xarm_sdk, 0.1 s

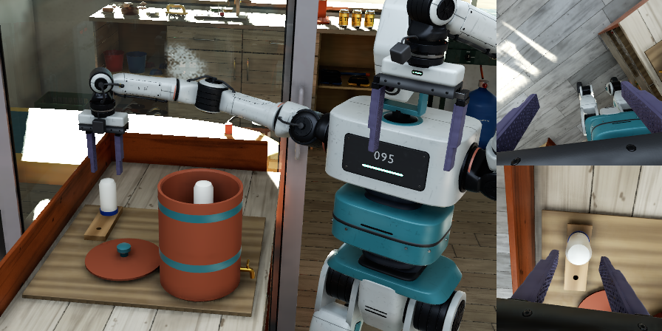R 257 -771 167, 0 0 -100, -41 91 1, 64. L 415 146 501, 0 0 -100, 0 -100 0, 128. Base. Camera 1486 490 945, -77 -49 -40, -55 84 3
right.set_servo_cartesian([256.5, -770.6, 166.6, 179.7, 0.0, -155.9])
right.set_gripper_position(423)
left.set_servo_cartesian([415.5, 145.7, 501.3, 179.9, -0.1, 0.1])
left.set_gripper_position(850)
base.move(0.0, 0.0, 0.0)

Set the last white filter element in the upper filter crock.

right.set_servo_cartesian([256.8, -771.4, 157.6, 180.2, -0.1, -155.9])
right.set_gripper_position(403)
left.set_servo_cartesian([415.6, 145.5, 501.2, 179.9, 0.0, 0.1])
base.move(0.1, 0.0, 0.0)
